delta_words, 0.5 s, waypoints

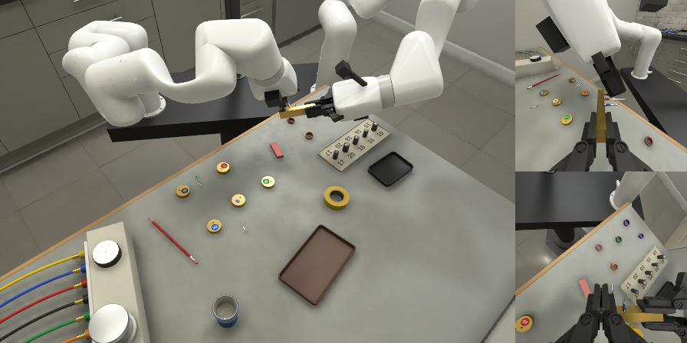R 59 579 705, 26 86 43, 96 -26 -5, 2. L 145 589 681, -94 34 4, 5 0 100, 11. Camera 757, 0 77 63, 100 0 0

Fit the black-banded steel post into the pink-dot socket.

R near 4 tipnear 2 cw 1 close 2 L up 1 away 1 tipaway 0 close 11
